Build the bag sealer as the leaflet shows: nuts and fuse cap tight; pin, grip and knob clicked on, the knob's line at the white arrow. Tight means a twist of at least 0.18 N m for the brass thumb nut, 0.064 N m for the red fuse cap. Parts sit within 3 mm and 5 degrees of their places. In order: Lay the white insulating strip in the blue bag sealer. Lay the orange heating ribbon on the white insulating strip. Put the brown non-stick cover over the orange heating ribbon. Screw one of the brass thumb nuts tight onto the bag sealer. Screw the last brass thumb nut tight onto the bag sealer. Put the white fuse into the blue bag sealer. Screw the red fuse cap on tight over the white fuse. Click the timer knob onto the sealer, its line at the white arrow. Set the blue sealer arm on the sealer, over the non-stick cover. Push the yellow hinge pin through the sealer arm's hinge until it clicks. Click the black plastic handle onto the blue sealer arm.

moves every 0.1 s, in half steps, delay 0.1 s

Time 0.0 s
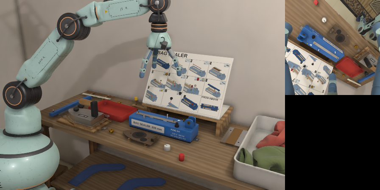C521 R516573512500600500407500535142t500418647i571541647m429541647e434534529

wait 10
B499498500
B495491500
B490483500
B486476500
B483471500
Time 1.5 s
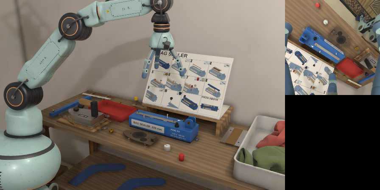C521 R521573506500600500407500536142t500418647i571541647m429541647e439534524

B482470499
B484472499
B487476500
B490483500
B495492500
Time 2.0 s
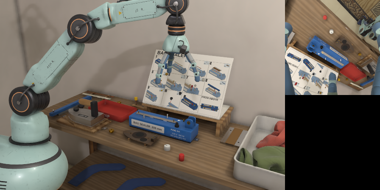C521 R531574493500600500407500536142t500418647i571541647m429541647e448534512

hold
hold
hold
hold
hold
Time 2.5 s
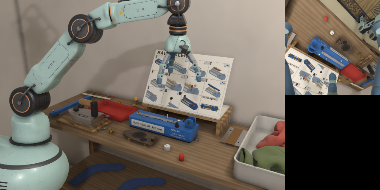C521 R531573493500600500407500536142t500418647i571541647m429541647e449534511

hold
R498498502t500501500i499500500m501500500
R496486509t500512500i490494500m510494500
R491476523
R480484554499502504500t500511499i491495499m509495499
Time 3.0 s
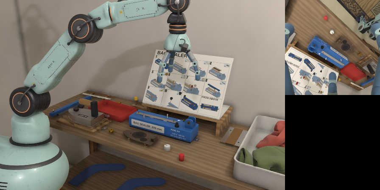C521 R531571494500600500407500536134t500425647i565538647m435538647e449534511

R466500586497502507500t500507499i491495499m509495499
R457516606497498505500t500506500i490495500m510495500
R450526614499492504500t500505500i490494500m510494500
R446532613501488504500t500506500i489494500m511494500
R445538611503484503500t500507500i490494500m510494500
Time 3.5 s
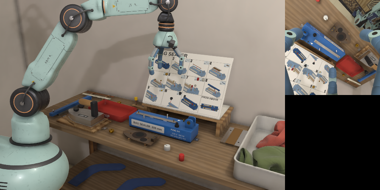C521 R520574520496600498406497533104t500437647i551529647m449529647e439527523

R443540610504476501500t500508500i490494500m510494500
R441540610504470501500t500508500i490494497m510494497
R439540608506468499500t500508500i490494493m510494493
R438542607506466499500t500509500i490494489m510494489
R438540605506466499500t500510500i489494489m511494489
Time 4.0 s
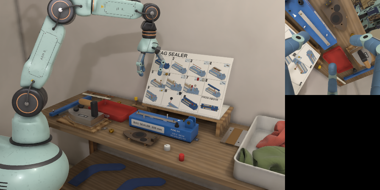C521 R504586550496600500400496508072t500448646i535520642m465520642e423520534

R440542606508466498500t500512494i496498494m504498494
R440542606508466498500t500512490i496498496m504498496
R438544607506468499500t500512487i497498498m503498498
R440544606503468497500t500510492i501500500m499500500
R442544606503470497500t500508499i492495496m508495496
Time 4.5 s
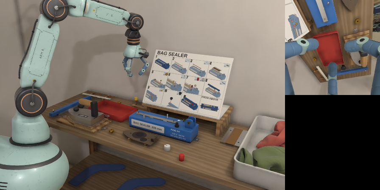C521 R486599583498600503404499473045t500468634i526515633m474515633e413518541

R441544608505472497500t500497503i499499500m501499500
R441544608505472497500t500499498
R440546606503472497500t500500496
R442546606502472498500t500505496i493496497m507496497
R441546608501472496500t500512495i483490490m517490490
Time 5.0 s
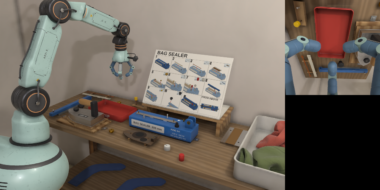C521 R471610609500600504413502450042t500470633i524514633m476514633e412520548

R441546608501472494500t500503499i497499498m503499498
R438546607501474494500t500497501i507504503m493504503
R441548608501474496500
R441548608501474496500
R441548608499474494500
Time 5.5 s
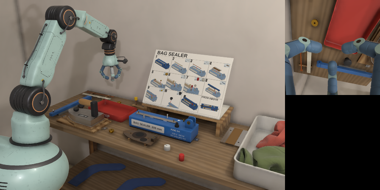C521 R455623639504600504429505429039t500471632i523513632m477513632e413529563

R440546606499474494500
R442548604499474494500
R445552599499476494500
R451554589499480496500
R467548563502486498500
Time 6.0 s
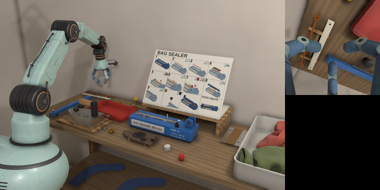C521 R439636667508600502448506415042t500471633i525514632m475514632e410546584

R483538533502492498500
R495522513
R499508504
hold
hold
R488512503
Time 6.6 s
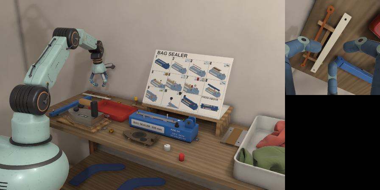C521 R436643674510599503453507412042t500471633i525514632m475514632e409555592

R470528505
R461546507
R459558507
R469562507
R483562506
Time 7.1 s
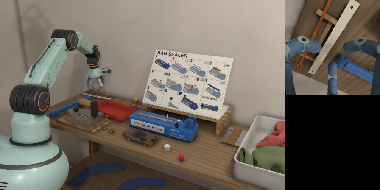C521 R428652675510599503453507412042t500471633i525514632m475514632e406558594

R495548503500498500500
R500532500
R502516500
hold
hold
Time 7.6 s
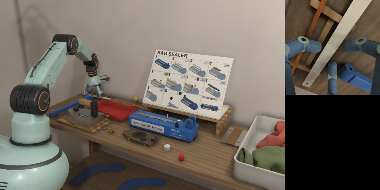C521 R426663676510599503454507412042t500471633i525514632m475514632e405564597

hold
Rt500507500i496498500m504498500
hold
Ri496498500m504498500
Rt500503500i496498500m504498500
Rt500502500i496498500m504498500
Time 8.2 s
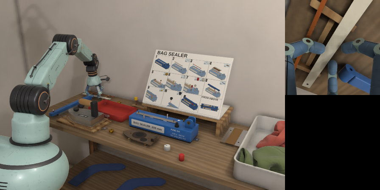C521 R426663676510599503454507412032t500477632i521512632m479512632e405564597

Rt500502500i496498500m504498500
Rt500503500i496497500m504497500
Rt500503500i496497500m504497500
Rt500499500i496497500m504497500
Ri495497499m504497500
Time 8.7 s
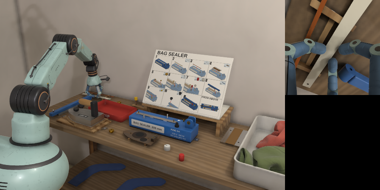C521 R426663676510599503454507412023t500479633i517510633m484510633e405564597

Ri499499499m504497500
Rm504497500
Rm504497500
Rm505497500
Rm505497499
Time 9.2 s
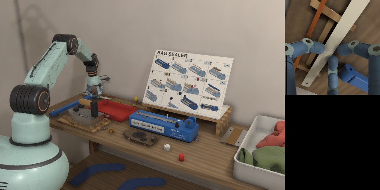C521 R426663676510599503454507412020t500477634i515509632m489507633e405564597

Rm505496499
Rm504496499
Rm504496499
Rt500505498i499499499m501497498
Rt500506497i496497498m503496497
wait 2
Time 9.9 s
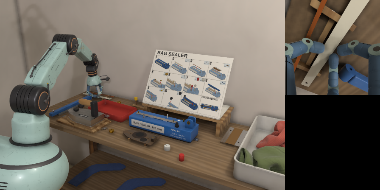C521 R426663676510599503454507412017t500476634i514508632m493506633e405564597

hold
R500490498500502500500
R503478495500504500500
R510462490500510502500
R518450481502522502500
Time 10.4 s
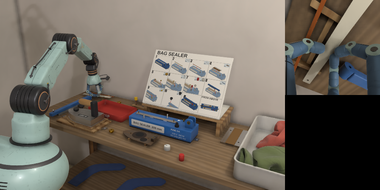C521 R426661676510599503452507412014t500477634i511506631m494507633e405562596

R532440460504542501500
R547436438507558503500
R556438421509570502500
R559444408509578502500
R555454401509580502500
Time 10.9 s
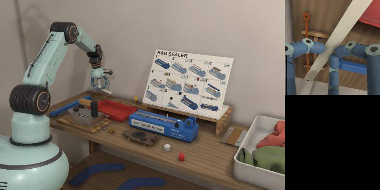C521 R436645662509599505420510441014t500477634i511506631m494507633e409546584

R554462397509578502500
R552468394509576502500
R549472392509576502500
R551474392509578502500
R553474393509578502500
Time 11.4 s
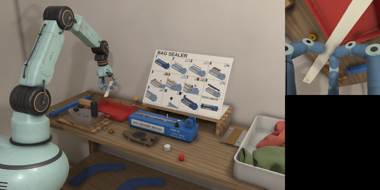C521 R451635634511599507401510512014t500477634i511506631m494507633e410528563

R556476395509578504500
R560478396510578506500
R568484402508578506500
R577490408506578509500
R587500414505578511500
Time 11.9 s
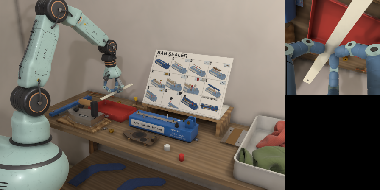C521 R466629605512599508435502576014t500477634i511506631m494507633e409519548

R595506421503576514500
R601514432499574515500
R605520439495572515500
R607526447493568516500
R606530453491564516500
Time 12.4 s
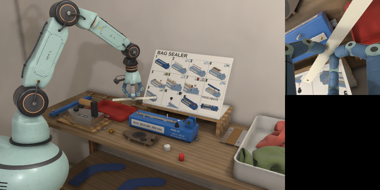C521 R492631584503600504502496600014t500477634i511506631m494507633e424525547

R598534461491556514500
R583536469490548510500
R557536479493532506500
R532534488497518503500
R511520495
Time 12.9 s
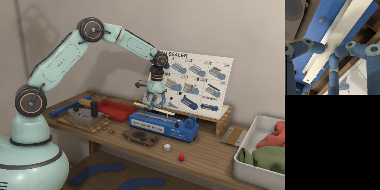C521 R515640574490600498549506587014t500477634i511506631m494507633e447541549

R502506500
hold
hold
R499508494494500493500
R498514490491498488500
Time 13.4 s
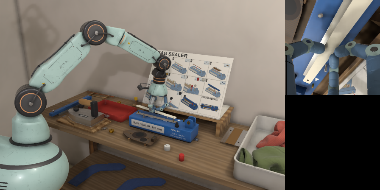C521 R517643573490599498551507585014t500477634i511506631m494507633e449543549

R496514493493498489500
R497512495
R499508496499500496500
R500502500500500498500
hold
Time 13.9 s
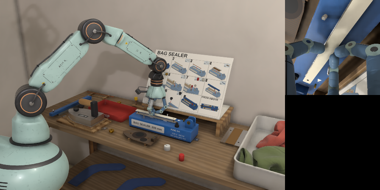C521 R517646571498600493551507586014t500477634i511506631m494507633e447541550

hold
hold
R500504500
R500508500
R500510500
R500500500
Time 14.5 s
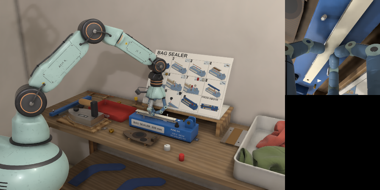C521 R516647571498600493551507586014t500477633i511506630m494507633e447542550

hold
hold
hold
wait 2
R500496500
R500494500
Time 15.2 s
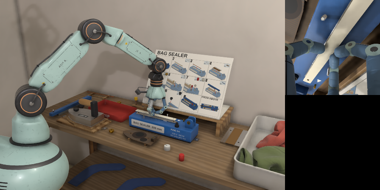C521 R516647571498600493551507586013t500477633i511506630m494507633e447541550

R502494498
R503498497500500502500
R503500497
R502502500
hold
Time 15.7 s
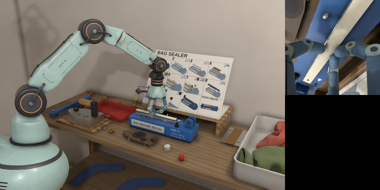C521 R517646571497600493551507586013t500477633i511506630m494507633e447542550

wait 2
R500502500
R500506500500502498500
R500510500
R500510498500500498500
R500510498
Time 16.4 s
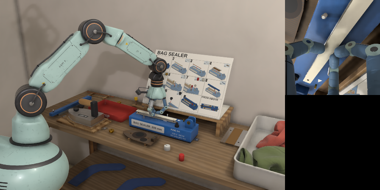C521 R517647571497600493552507585013t500477633i511506630m494507633e447542550

R500510500
R498508500
hold
R500502500
hold
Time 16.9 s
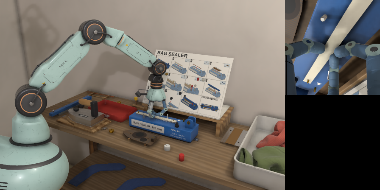C521 R517649571498600493552507585013t500477633i511506630m494507633e448542550

hold
Ri501501501m500497498
Rt500502498i505503501m494500499
Rt500500499i508505502m488504500
Rt500498499i510505502m486505500
Rt500498500i509505503m487504500
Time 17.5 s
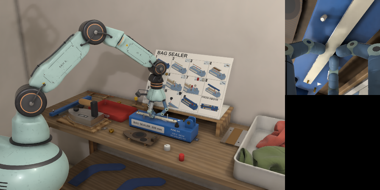C521 R517650571498600493552507585020t500478632i515508630m488509633e448543550

Ri507504502
Ri502502501m497501500
Ri499500500
Ri499499500
R500498500
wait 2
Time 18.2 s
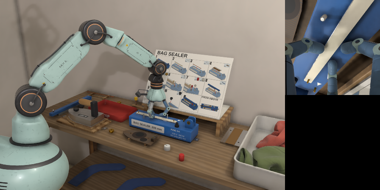C521 R517649571498600493552507585033t500476632i521512633m479512632e448542550

R497488503
R490470509
R469458526502500500500
R439456549505500497500
R419464568505502495500
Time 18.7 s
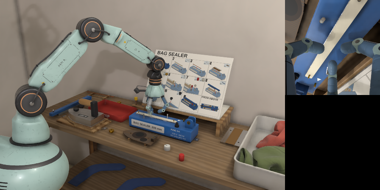C521 R514644573498600494552506585033t500476632i521512633m479512632e444539550

R409474578505502497500
R407484585507500496500
R407488587508498498500
R410488590506500499500
R414492592506500499500
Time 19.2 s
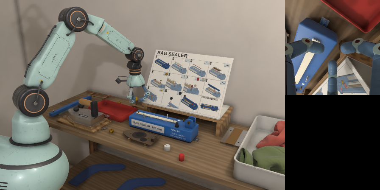C521 R490637595503600499552499585033t500476632i521512633m479512632e427529554

R415494593508498498500
R415496595506498499500
R418498597506498499500
R420502596506498501500
R422502596506498501500
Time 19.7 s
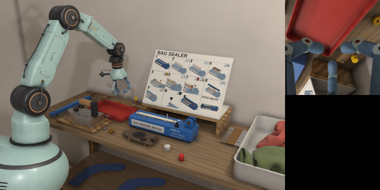C521 R467636622505600504551494586033t500476632i521512633m479512632e417528561

R420504598508496498500
R418504599508496498500
R420506596506498499500
R420506596506498499500
R420506598506498499500
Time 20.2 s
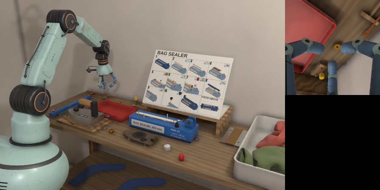C521 R445637649507599509549488586033t500476632i521512633m479512632e411534572

R418506599506498499500
R420506598508496498500
R422510596508496498500
R426516589506498501500
R442522571506498501500
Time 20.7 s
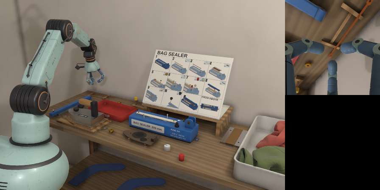C521 R421639678508599515547483587033t500476632i521512633m479512632e401550590

R465528545
R484524520
R495512507
hold
hold
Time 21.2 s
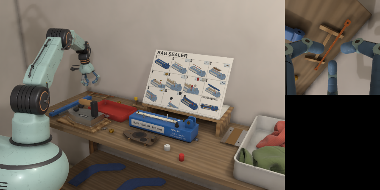C521 R414644687508598517546481587033t500476632i521512633m479512632e399556594

hold
R510504500t500505500i495498500m504498500
R522510499
R533518501i496498500m504498500
R540526503t500500499i498499498m502499499
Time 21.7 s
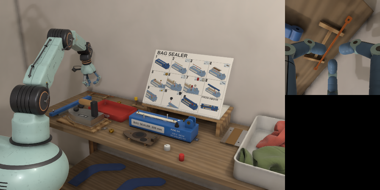C521 R417645687508598517546481587025t500480632i517510633m482511632e401557594

R540534503t500501499i497498498m503498498
R540538503t500499500i498499499m501499499
R532542507t500501500i497498499m503498499
R524546507
R513542505i500500501m500500501
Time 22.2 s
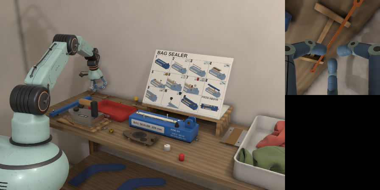C521 R427655688508598517546481587020t500480632i514508631m485509631e406564597

R508534506t500500501i503501502
R505524505m498501502
R503518503i502501501
R500508502
hold
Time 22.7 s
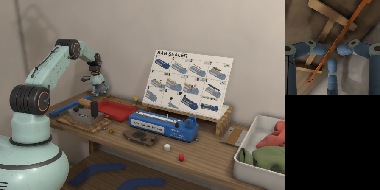C521 R429663689508598517546481587022t500481633i516509633m484509633e407570600

hold
Rt500506500i496498500m504497500
hold
Ri496498500m505497500
Rt500504500i495497500m505498500
Rt500504500m505498500
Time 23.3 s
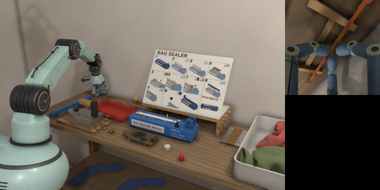C521 R429663689508598517546481587013t500486633i513507633m487507633e407570600

Rt500504500i495497500m505497500
Rt500499500i495497500m505497500
Ri495496499m500499499
Rt500501499i499498498m502498498
Rt500504498i497498496m504498496
